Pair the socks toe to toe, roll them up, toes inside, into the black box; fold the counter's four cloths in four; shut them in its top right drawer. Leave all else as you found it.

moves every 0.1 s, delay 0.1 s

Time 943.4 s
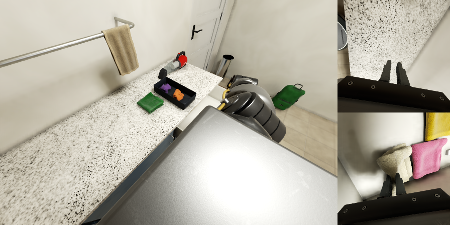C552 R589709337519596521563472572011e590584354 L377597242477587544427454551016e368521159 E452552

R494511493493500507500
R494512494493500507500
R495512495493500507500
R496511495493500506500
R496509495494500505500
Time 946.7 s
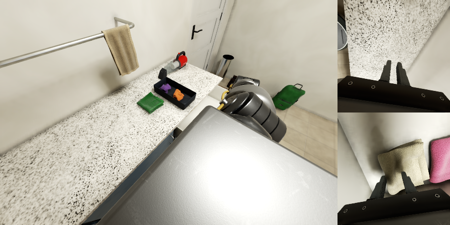C552 R584713333503600503566496575042e592584353 L377597242477587544427454551016e368521159 E452552

R493475515501500501500
R492473518502500501500
R491473519502500501500
R492473519502500501500
R493475518502500501500
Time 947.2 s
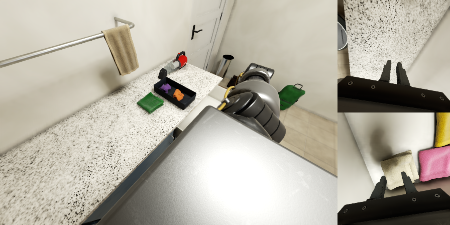C552 R580697341501600506566495575042e599567354 L377597242477587544427454551016e368521159 E452552

R493476517502500501500
R493478516502500501500
R494481514
R495484512501500500500
R497490508
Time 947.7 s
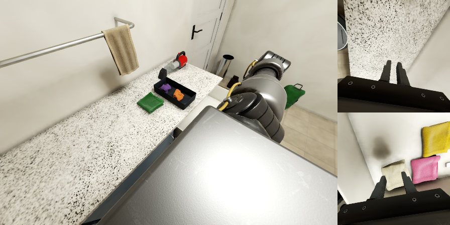C552 R577686349500600509566494575042e602559353 L377597242477587544427454551016e368521159 E452552

hold
hold
R500500500
R500498501500500501516
R497487505501500501500
R494476510501500501500
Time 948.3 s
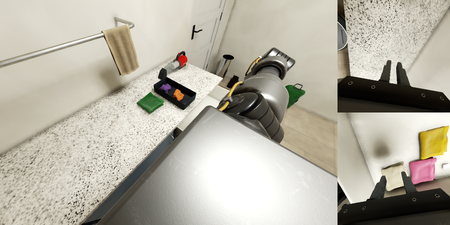C552 R576683351499600509566493575044e603556352 L377597242477587544427454551016e368521159 E452552

R493470513501500502500
R492470514501500502500
R492469514501500502500
R492468515501500502500
R492466516501500503500e513483485
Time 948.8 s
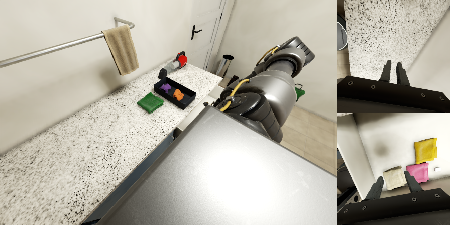C552 R572669357496599512566494575058e609546348 L377597242477587544427454551016e368521159 E452552

R490465516501500503500
R486466517501500503500
R481467519500500502500
R477467522500500502500
R475467523500499503500
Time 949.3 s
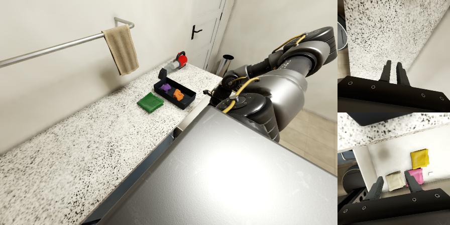C552 R566650367491599513567496575058e614538342 L377597242476586544427454551016e368521159 E452552

R474466524500499503500
R472465524500500503500
R468469523501500504500
R464475521501500504500
R456485518502500503500
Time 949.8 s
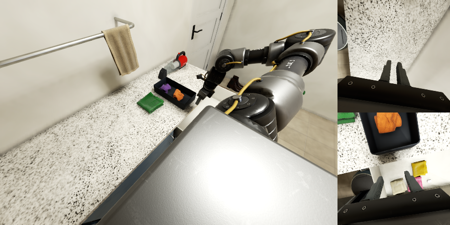C552 R551632379485598514566500575058e611539345 L377597242476587544427454551016e368521159 E452552

R449495515502500503500
R447500513503500503500
R446500513503500503500
R446500513503500502500
R447500512503500502500
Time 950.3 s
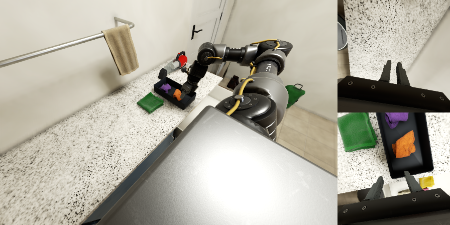C552 R525628386479596517566501575058e597551358 L377597242477587544427454551016e368521159 E452552

R449503508501500500500e454516523
R451507505500500498500e450508522
R452510502499500496500e444501521
R455512500498501494500e443496518
R458511499498501494500e442494514
